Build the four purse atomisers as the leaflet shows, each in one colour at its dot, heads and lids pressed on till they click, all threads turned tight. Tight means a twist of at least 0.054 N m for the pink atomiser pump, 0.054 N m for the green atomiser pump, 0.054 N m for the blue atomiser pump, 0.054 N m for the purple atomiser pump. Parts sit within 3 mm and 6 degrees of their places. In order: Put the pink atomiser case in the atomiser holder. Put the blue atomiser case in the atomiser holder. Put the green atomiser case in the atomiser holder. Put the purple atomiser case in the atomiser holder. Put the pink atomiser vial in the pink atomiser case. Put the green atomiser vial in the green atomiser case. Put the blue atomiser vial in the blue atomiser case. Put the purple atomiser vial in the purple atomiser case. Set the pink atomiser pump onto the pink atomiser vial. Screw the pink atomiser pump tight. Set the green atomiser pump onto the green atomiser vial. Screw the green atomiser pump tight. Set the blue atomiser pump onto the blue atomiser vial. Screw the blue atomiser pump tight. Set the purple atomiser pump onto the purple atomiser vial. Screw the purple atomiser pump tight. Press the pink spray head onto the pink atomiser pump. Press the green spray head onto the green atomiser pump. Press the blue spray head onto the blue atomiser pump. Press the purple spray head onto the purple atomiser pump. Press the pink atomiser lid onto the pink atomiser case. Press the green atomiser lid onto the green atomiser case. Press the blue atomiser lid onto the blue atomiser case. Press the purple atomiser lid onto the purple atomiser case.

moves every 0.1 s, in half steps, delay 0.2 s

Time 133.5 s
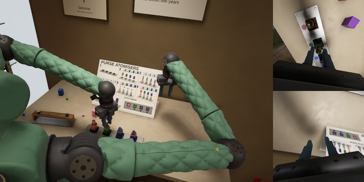C533 R550653479500600500401500484040e597643372 L470677440500600500569500573025e351585458

L499496497500504500484
L497496496500522500500
L497498496500546500500
L498498499500572500500
L498498499500592500500
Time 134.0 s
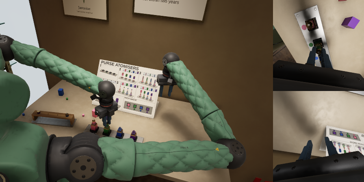C533 R550653479500600500401500484040e597643372 L470677440500600500580500559016e350587459

L499498497500600500500
L499498497501602498500
L499498497501600498500
L499498497500602500500
L499498497500602500500
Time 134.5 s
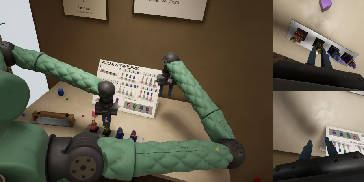C533 R550653479500600500401500484040e597643372 L470677440500600500596500471016e348596462

L499498497501600498500
L499498497501604498500
L499498497501604498500
L499498497500600500500
L498498499500600500500
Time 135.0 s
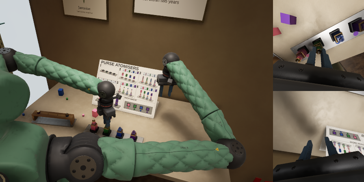C533 R550653479500600500401500484040e597643372 L470677440500600500538500407016e348604463

L499498497500602500500
L499498497500602500500e507522504
L499498497501604498500
L499498497501604498500
L498498499500604500500
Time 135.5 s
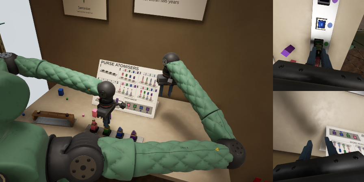C533 R550653479500600500401500484040e597643372 L470677440500600500446500416016e347609464

L498498499500602500500
L499498497500600500500
L499498497500602500500
L499498497500602500500
L499498497500602500500
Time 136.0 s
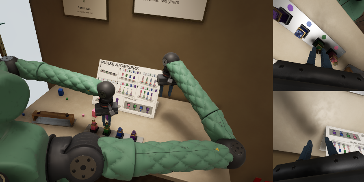C533 R550653479500600500401500484040e597643372 L470678440500600500400500499016e347614465

L499498497500600500500
L499498497498602499500
L499496497498602499500
L499496497501594498500
L499498497501560498500
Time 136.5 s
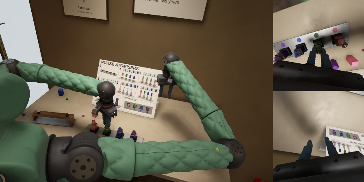C533 R550653479500600500401500484040e597643372 L470678440499600499442500582016e347618465

L497498496500518500500
hold
hold
L499496497500478500510
L499496497500452500509
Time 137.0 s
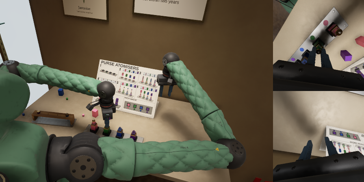C533 R550653479500600500401500484040e597643372 L470678440500600500475500597016e347619465

L498496499500426500500
L498498499500408500500e507492499
L498498499501402498500
L499496497501400498500
L497498496500398500500
